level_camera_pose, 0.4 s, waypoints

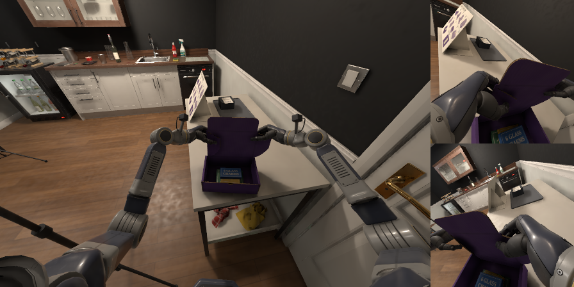R 171 398 508, -87 49 6, 6 -1 100, 0, tips 17 41 124, 23 53 125, 4 53 124, -12 52 122, -26 51 109. L -2 411 513, 86 50 -6, -6 -2 -100, 18, tips 14 -30 123, 21 -61 124, 4 -63 125, -12 -61 121, -27 -62 109. Base. Head 3 40. Camera 593, 0 65 76, 100 0 0
R543600377413549506506499600000t500500500i500500500m500500500r500500500l500500500 L500603378586550494494498400018t500500500i500500500m500500500r500500500l500500500 B500500500 E500500

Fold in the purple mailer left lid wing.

R542602377414550505506501600000t503535480i496481490m501492496r500495498l499499499 L500603379586550494495498400000t502491499i500504500m500502500r500501500l500502500
